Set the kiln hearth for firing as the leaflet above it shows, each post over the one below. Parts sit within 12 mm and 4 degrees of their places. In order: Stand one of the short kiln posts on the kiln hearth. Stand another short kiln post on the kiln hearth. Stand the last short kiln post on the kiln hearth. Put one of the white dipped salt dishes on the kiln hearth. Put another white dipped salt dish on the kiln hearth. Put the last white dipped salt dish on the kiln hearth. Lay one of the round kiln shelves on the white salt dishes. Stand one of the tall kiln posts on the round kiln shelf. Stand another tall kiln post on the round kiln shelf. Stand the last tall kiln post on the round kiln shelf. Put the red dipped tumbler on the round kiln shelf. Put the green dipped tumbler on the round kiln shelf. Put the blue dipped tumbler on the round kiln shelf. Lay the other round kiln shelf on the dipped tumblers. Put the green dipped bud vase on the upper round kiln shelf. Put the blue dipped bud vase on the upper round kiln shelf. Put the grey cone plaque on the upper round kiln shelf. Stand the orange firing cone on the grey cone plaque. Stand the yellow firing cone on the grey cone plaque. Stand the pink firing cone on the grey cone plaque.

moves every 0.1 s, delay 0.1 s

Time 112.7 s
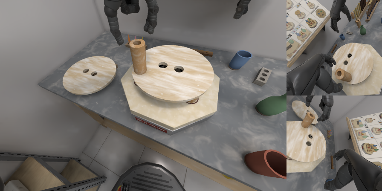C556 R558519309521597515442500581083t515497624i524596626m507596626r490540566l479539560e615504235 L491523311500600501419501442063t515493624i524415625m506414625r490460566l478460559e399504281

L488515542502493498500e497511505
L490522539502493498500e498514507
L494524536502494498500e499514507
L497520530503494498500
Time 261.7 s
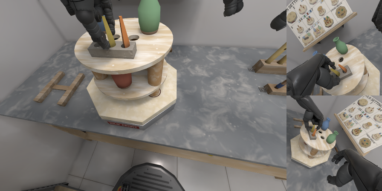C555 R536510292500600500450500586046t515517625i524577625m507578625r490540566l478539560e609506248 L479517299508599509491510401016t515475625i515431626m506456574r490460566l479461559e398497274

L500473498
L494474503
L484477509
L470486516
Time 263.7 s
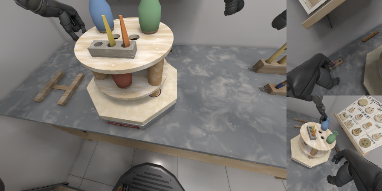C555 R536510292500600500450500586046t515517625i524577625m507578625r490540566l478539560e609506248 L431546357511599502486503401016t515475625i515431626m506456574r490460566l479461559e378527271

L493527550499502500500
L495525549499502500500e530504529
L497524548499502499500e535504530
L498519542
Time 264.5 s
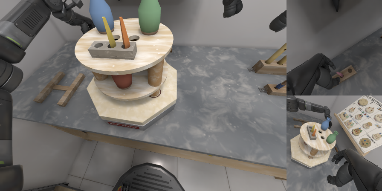C555 R536510292500600500450500586046t515517625i524577625m507578625r490540566l478539560e609506248 L426564389512599497481499402016t515475625i515431626m506456574r490460566l479461559e400531291

hold
L501498499
hold
hold
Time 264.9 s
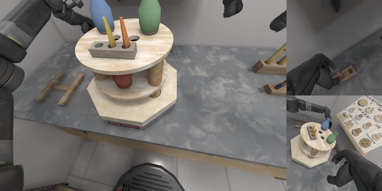C555 R536510292500600500450500586046t515517625i524577625m507578625r490540566l478539560e609506248 L426564389512599497481500402016t515475625i515431626m506456574r490460566l479461559e401531292

hold
hold
hold
L501498498
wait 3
L501506499t500494500i500506500
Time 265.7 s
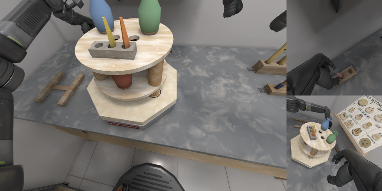C555 R536510292500600500450500586046t515517625i524577625m507578625r490540566l478539560e609506248 L426564389512599497481500402016t515475625i515431626m506456574r490460566l479461559e400531292

L501514500
L501520500500501500500t500497500i500503500
L501520500t501495499i501504499m500500499r500500499l500500499
L501520498t500499500i500501500m500501500r501500500l500500501
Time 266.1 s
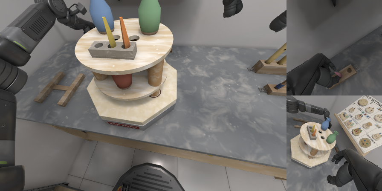C555 R536510292500600500450500586046t515517625i524577625m507578625r490540566l478539560e609506248 L427570390512599497480500402009t515470625i515436626m506456574r490460566l479461559e400534292

L501517498i500501500m500501500r500500501
L501510498t500501500r500500501l500500501
L500503499
Lm500499500
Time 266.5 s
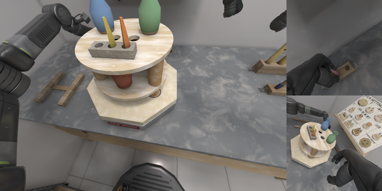C555 R536510292500600500450500586046t515517625i524577625m507578625r490540566l478539560e609506248 L427576390512599497480500402007t515469625i516437626m506457574r490460567l479461560e399537291

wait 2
Lt500495500i500505500
hold
Lt500495500i500506500
Lt500495500i501506500
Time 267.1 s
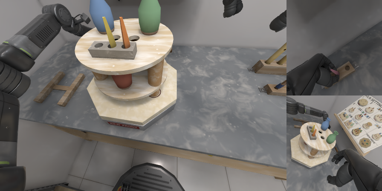C555 R536510292500600500450500586046t515517625i524577625m507578625r490540566l478539560e609506248 L427576390512599497480500402002t515466624i516441626m506456574r490460567l479461560e399538291

Lt500497499i500504499r500500499l500500499
Li501503498m500500498r500500497l500500498
Lm500500497l501500497
Lm500500497r500500497
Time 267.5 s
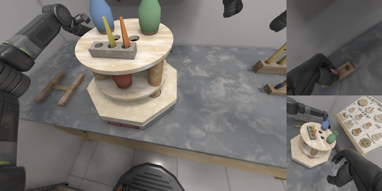C555 R536510292500600500450500586046t515517625i524577625m507578625r490540566l478539560e609506248 L427576390512599497480500402001t515465625i516443626m506456574r490460565l478461559e399538291

Lm500500497r500499498
hold
hold
L501489499
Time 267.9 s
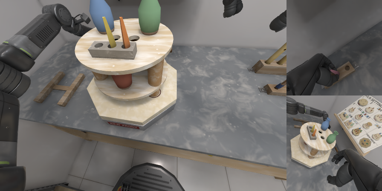C555 R536510292500600500450500586046t515517625i524577625m507578625r490540566l478539560e609506248 L427576390512599497480500402001t515465624i516442625m506456570r490459562l479461557e399538291

L501479497
L501469491e497485497
L501465482e488483490
L502463469t502497499i500502500l500499499
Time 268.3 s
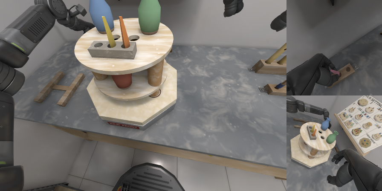C555 R536510292500600500450500586046t515517625i524577625m507578625r490540566l478539560e609506248 L427568387512599497480500402001t515465624i516442625m506456570r490459562l479461557e398534291

L503464459500499500500
L504467452
L505470449
L507471449
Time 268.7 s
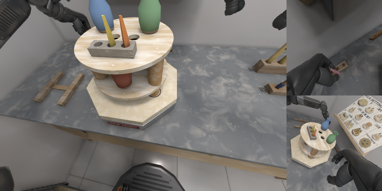C555 R535509292500600500450500586046t515517625i524577625m507578625r490540566l478539560e609506248 L428554371512599498481500402001t516465624i516442626m506456570r490459562l479460556e387529281

L507471449e479493476
L508472448e482493477
L509473447e484494477
L510472447
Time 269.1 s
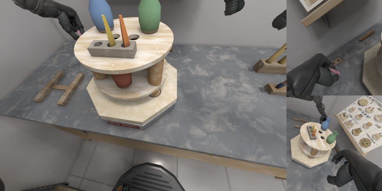C556 R536509292500600500450500586046t515517625i524577625m507578625r490540566l478539560e609506248 L430545354512599498481500402001t516465624i516442626m506456570r490459562l479460556e378527271

L510473447
L512473448499500500500
L513473449
L515472449t499498500i500504499
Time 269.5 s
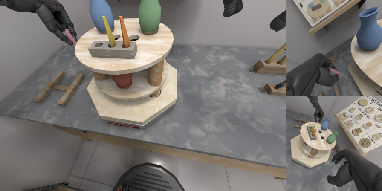C555 R536510292500600500450500586046t515517625i524577625m507578625r490540566l478539560e609506248 L435534331512599498481500402001t516465624i516442626m506456570r490459562l479460556e373525264

L517472449
L520471450499500500500e503482496
L522471452e507479500
L526470454t501496499e511476504
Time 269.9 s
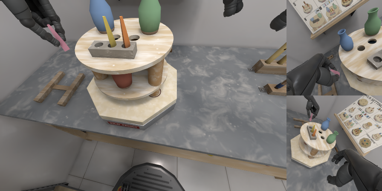C555 R536510292500600500450500586046t515517625i524577625m507578625r490540566l478539560e609506248 L442523312512599498482500402001t515465625i516443626m506456570r490459562l479460556e373521261

L531470457500500500500e517472508
L538471466e524466512
L544474476e530464515
L547481492499499500500e533468518
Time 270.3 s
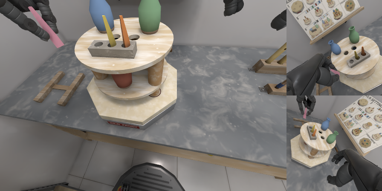C555 R536510292500600500450500586046t515517625i524577625m507578625r490540566l478539560e609506249 L455512297512599499482501402001t515465625i516443626m506456570r490459562l479460556e379510263

L546490505e535475520
L535502513e525487516
L522511512
L508509506
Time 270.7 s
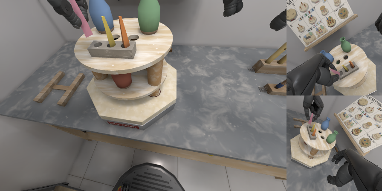C555 R536510292500600500450500586046t515517625i524577625m507578625r490540566l478539560e609506248 L471510299511599497483499401001t515465625i516442626m506456570r490459562l479460556e391500270

L502503501
hold
hold
hold
hold
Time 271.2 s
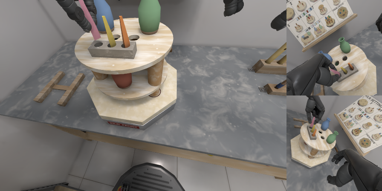C555 R536510292500600500450500586046t515517625i524577625m507578625r490540566l478539560e609506248 L472512300512599498483500401001t515465625i516442626m506456570r490459562l479460556e392500272

hold
L499500500
hold
hold
hold
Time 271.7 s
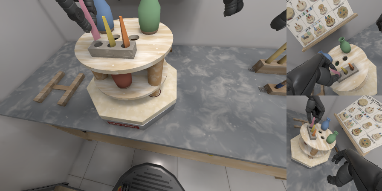C555 R536510292500600500450500586046t515517625i524577625m507578625r490540566l478539560e609506248 L472512300512599498483500401001t515465625i516442626m506456570r490459562l479460556e392500272

hold
L499501499499498501500
L499503499499496501500
L500504499
L500504499499498500500
L500505499
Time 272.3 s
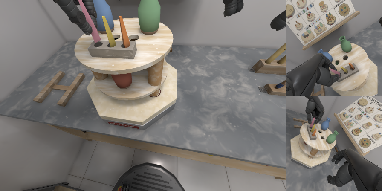C555 R536510292500600500450500586046t515517625i524577625m507578625r490540566l478539560e609506248 L472513300511599497486499401001t515465625i516442626m506456570r490459562l479460556e392500272

L500505499500500500500
L500505499
L500505499
L500505499
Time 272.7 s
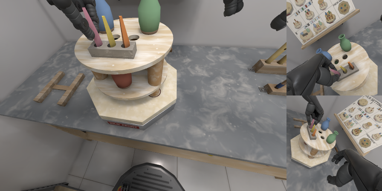C555 R536510292500600500450500586046t515517625i524577625m507578625r490540566l478539560e609506248 L472515301511599496487498401001t515465625i516442626m506456570r490459562l479460556e392501272

L500505499
L500505499
hold
hold
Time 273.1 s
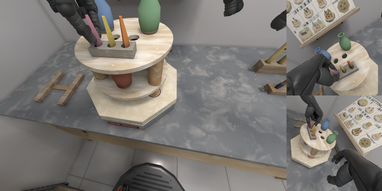C555 R536510292500600500450500586046t515517625i524577625m507578625r490540566l478539560e609506248 L472518301511599497487498401001t515465625i516442626m506456570r490459562l479460556e391502272

Li500502499
Lt500499500i500501500
Lt500501500i500500501
Li500499500
Lt500502500i500498500
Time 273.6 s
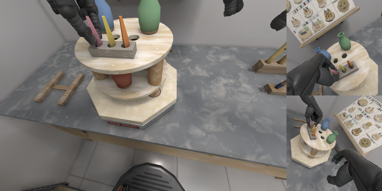C555 R536510292500600500450500586046t515517625i524577625m507578625r490540566l478539560e609506248 L472518301511599497487498401002t515466625i516442626m506456570r490459562l479460556e391502273

Lt500502500i500497499
Lt500504500i499496500
Lt500506500i499493500m500500502r500500502l500500501
Li499494500l500500502
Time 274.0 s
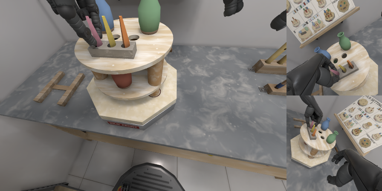C555 R536510292500600500450500586046t515517625i524577625m507578625r490540566l478539560e609506248 L472518301511599496487498401005t515468625i516439626m506456570r490459562l479460556e391502273

Lm500500502
Lm500500502r500500502
Ll500501501
Lm500500502
Lr500501501
Ll500500501
L500493499
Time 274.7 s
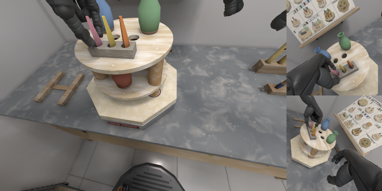C555 R536510292500600500450500586046t515517625i524577625m507578625r490540566l478539560e609506248 L472518301511599497487498401013t515473625i515433626m507456574r490459566l478461559e391502273

L500484499
L500476498
L500473498
L493474497
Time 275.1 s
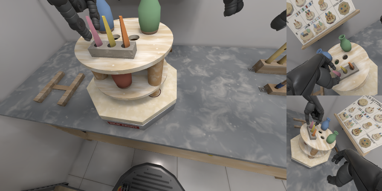C555 R536510292500600500450500586046t515517625i524577625m507578625r490540566l478539560e609506248 L472513300511599496487498401013t515473625i515433626m507456574r490460566l478461560e392500272

L483478494
L468488490e480506485
L455500486
L448505484
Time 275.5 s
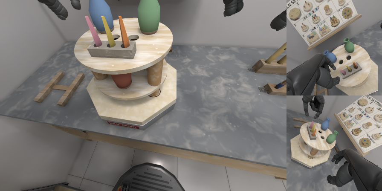C555 R536510292500600500450500586046t515517625i524577625m507578625r490540566l478539560e609506248 L465505298511599497487498401013t515473625i515433626m507456574r490460566l478461560e390499269

L447503484
L454498486
L465496489
L478495492
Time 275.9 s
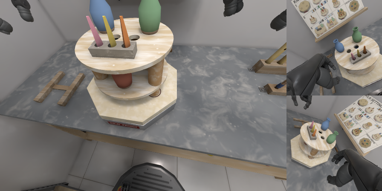C555 R536510292500600500450500586046t515517625i524577625m507578625r490540566l478539560e609506248 L446507293512599497487498401013t515473625i515433626m507456574r490460566l478461560e377509261

L491497496
hold
hold
hold
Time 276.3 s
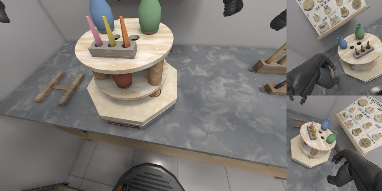C555 R536510292500600500450500586046t515517625i524577625m507578625r490540566l478539560e609506249 L440506291512599497487498401013t515473625i515433626m507456574r490460566l478461560e375511258

hold
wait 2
L502499499
hold
hold
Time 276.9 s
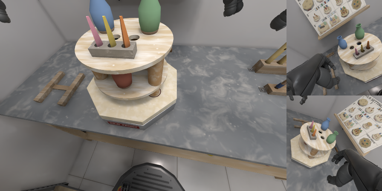C555 R536510292500600500450500586046t515517625i524577625m507578625r490540566l478539560e609506248 L440506291511599497487498401013t515473625i515433626m507456574r490460566l478461560e375511258

hold
hold
hold
hold
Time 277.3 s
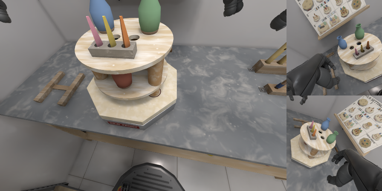C555 R536510292500600500450500586046t515517625i524577625m507578625r490540566l478539560e609506248 L440506291511599497487498401013t515473625i515433626m507456574r490460566l478461560e375511259

hold
hold
hold
